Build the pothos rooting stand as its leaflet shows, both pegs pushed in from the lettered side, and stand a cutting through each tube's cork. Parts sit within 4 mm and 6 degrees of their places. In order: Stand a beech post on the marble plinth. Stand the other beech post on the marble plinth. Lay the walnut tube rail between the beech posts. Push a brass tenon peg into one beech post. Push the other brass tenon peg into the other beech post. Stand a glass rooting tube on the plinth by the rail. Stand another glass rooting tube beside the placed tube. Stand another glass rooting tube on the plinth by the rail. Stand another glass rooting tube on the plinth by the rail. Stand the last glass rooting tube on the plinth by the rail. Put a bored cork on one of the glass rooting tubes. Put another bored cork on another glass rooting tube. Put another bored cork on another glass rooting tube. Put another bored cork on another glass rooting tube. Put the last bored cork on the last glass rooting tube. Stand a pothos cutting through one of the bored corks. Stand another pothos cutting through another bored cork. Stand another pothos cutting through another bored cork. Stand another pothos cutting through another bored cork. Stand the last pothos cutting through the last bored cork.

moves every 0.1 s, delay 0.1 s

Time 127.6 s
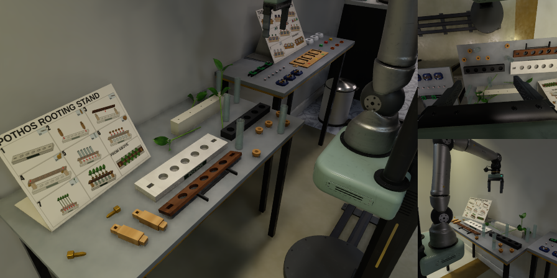C534 R557584530500600500437500422110e623517467

hold
B500500503
B500500510
B500500520
B500500530
B500500539
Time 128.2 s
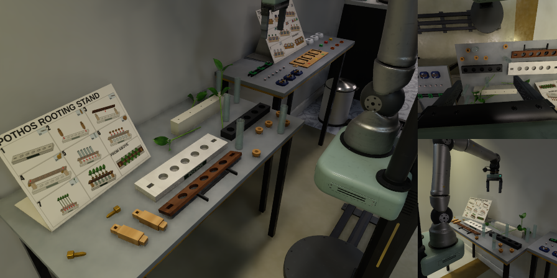C534 R554584526500600500441500419110e622517467

B500500547
B500500554
B500500561
B500499567
B500499572
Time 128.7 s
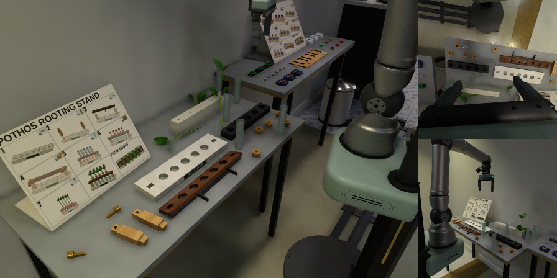C534 R541584508500600500459500409110e620517464

B500500575
B500500577
B500500578
B500500577
B500500575
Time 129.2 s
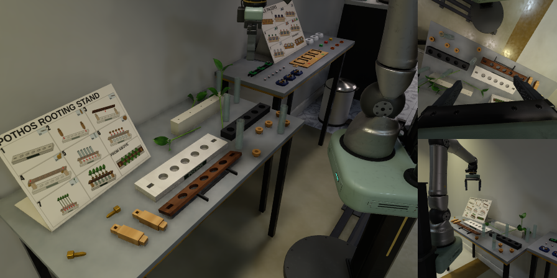C534 R531584478500600500487500401110e619517459

B500500572
B500500569
B499500564
B499500557
B500499549
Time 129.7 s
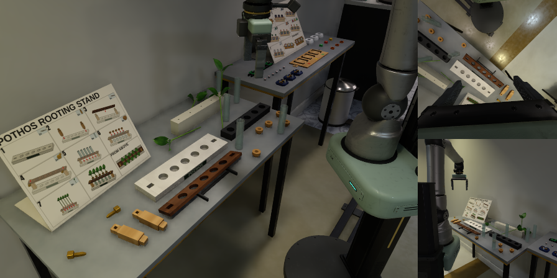C534 R529584449500600500514500401110e619517454

B500499541
B500500532
B500500523
B500500514
hold
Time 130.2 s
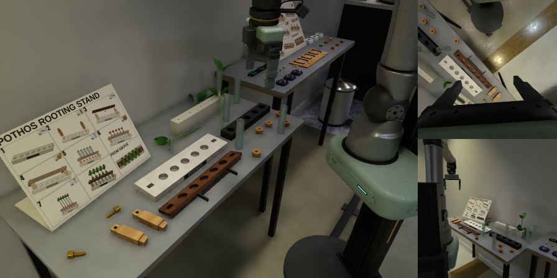C534 R531584435500600500527500404110e619517452

hold
hold
hold
R493506498500497500460
R485512496500493500460
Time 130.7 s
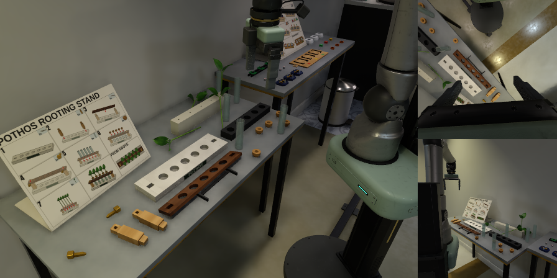C534 R531584435500600500528500404108e619517452

R481517495500488501460
R481520494499484501482
R481522494499482501500
R481523495500482501500
R482523495500482502500
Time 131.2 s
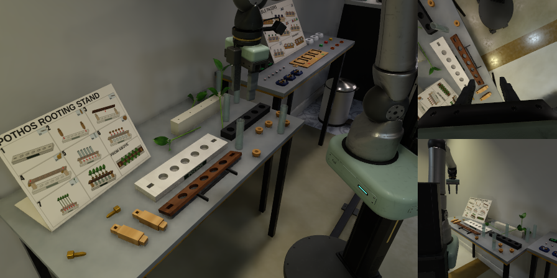C534 R520595432499600499553500415052e608518451

R481523494499482502500
R480524494499482501500
R480524494499482501500
R480523495499482501500
R480523495499482501500
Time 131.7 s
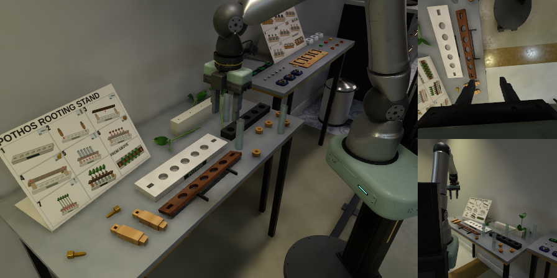C534 R509608429498600497579500439052e596522451

R480524494499483501500
R480524493499483501500
R480523494499482501500
R480523494499482501500
R481524495499482500500
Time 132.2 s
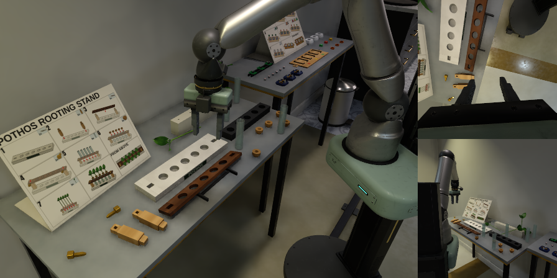C534 R498621425498600495595500470052e581528451

R480524495499482500500
R480524494499482501500
R480524493499482501500
R480524494498482500500
R480524495498483500500
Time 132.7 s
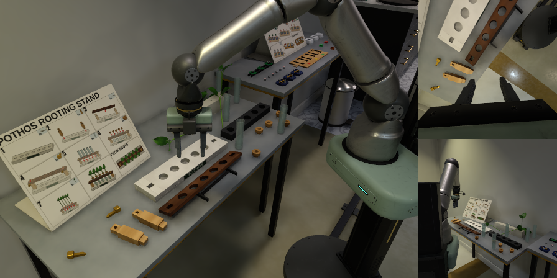C534 R487635422501600492600500506052e566538452

R481523495499483500500
R481523493499482500500
R480524494499482500500
R480524495499482500500
R481523494499482500500
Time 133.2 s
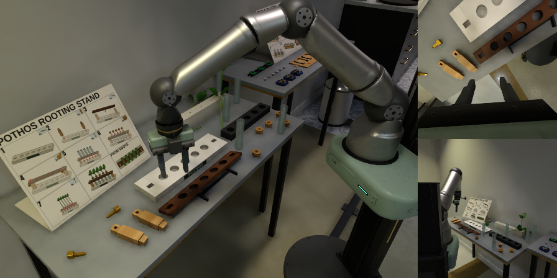C534 R475648419505599491592499539052e552552453

R481523494499482500500
R481523494499483500500
R481523495499483500500
R482523495499482500500
R482523494499482500500
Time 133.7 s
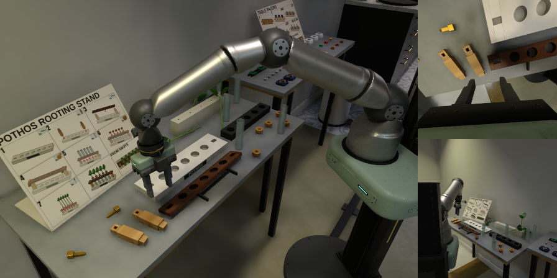C534 R465661416509599491573500569052e541571451

R482523494499483499500
R483522495499484499500
R487521496500488500500
R490518497500493501500
R494510498
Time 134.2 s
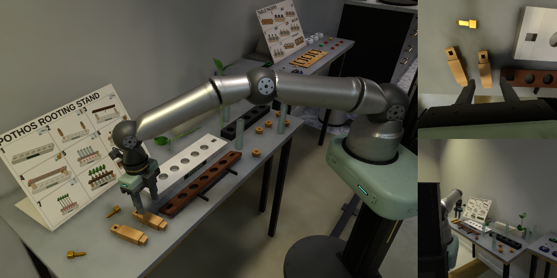C534 R456673414512599493550500586052e533594444

hold
R500500500500500500500
hold
hold
R501507499
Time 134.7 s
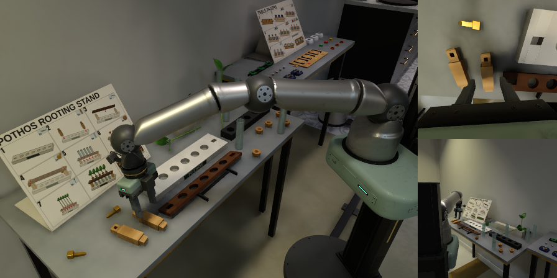C534 R455675413512599493549500587052e533598443

R502516499
R503522499
R503523499
R502519499
R502512499
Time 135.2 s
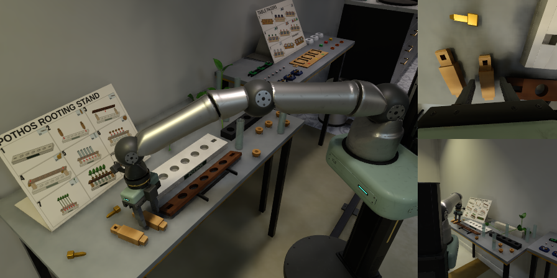C534 R456685413512599493549500587052e532601443

R501505499
R500501500
hold
R500500500500500500460
R500500500500500500460
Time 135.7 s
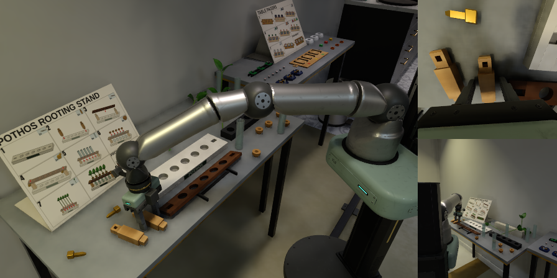C534 R457687412512599493549500587052e532603443

R500500500500500500460
R500500500500500500490
R500498500500500500490
R500491500500500500490
R499484501501500501500
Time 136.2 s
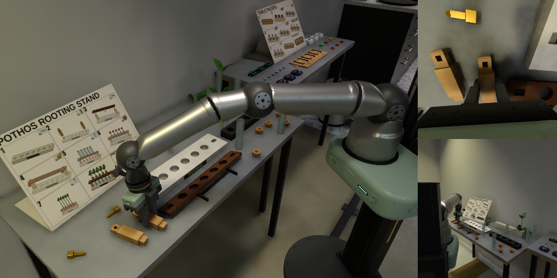C534 R457686412512599493549500587029e532603443

R498483502503501506500
R498485504506502510500
R498485506508502513500
R496485507509502515500
R496485509509502515500
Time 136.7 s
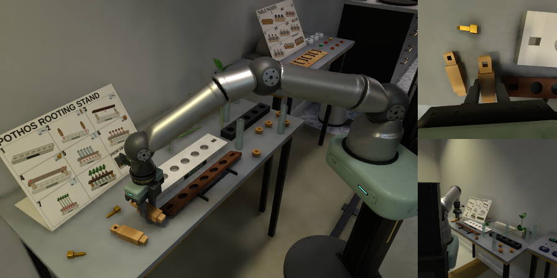C534 R456678414495600503552500586029e535586443

R496486510509502515500
R496487512510502516500
R497487513510502516500
R497488514510502515500
R497489515511502515500
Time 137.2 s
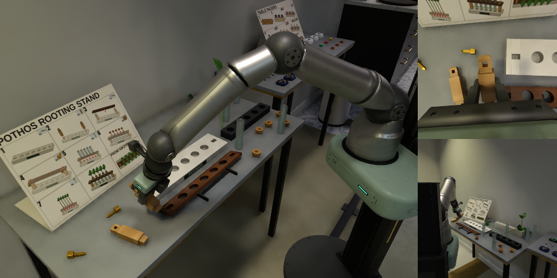C534 R453670421466592521555501584029e544568436

R497491515511502515500
R498492516510502515500
R498493517510502515500
R498493517511502515500
R498495517512503515500
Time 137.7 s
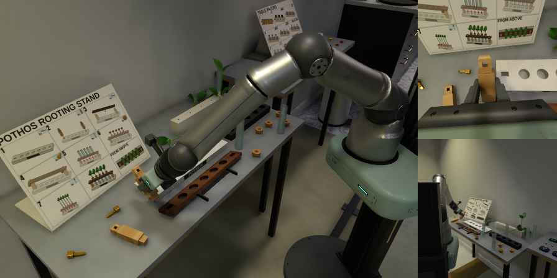C534 R452666430444573539558500582029e552564418

R498496517511503515500
R498497516511502515500e515532455
R498497516512502515500
R499498516512502515500
R499499515512502515500
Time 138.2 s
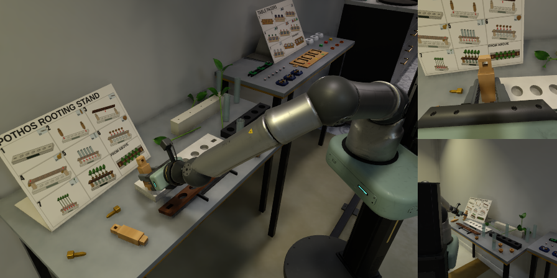C534 R451664440429545555561500579029e561578394

R499500514512502514500
R499502512511502513500
R500505509508502511500
R501507506505501507500
R501504502503500503500
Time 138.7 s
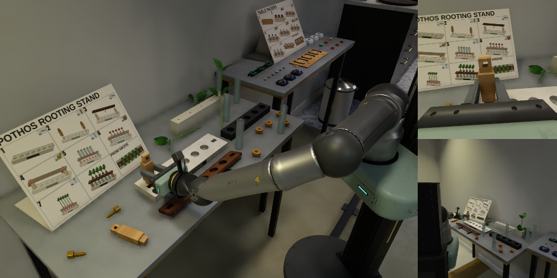C534 R451665446424516563564500577029e565602382

R500501500501500501500
hold
hold
R501505500
R501509500
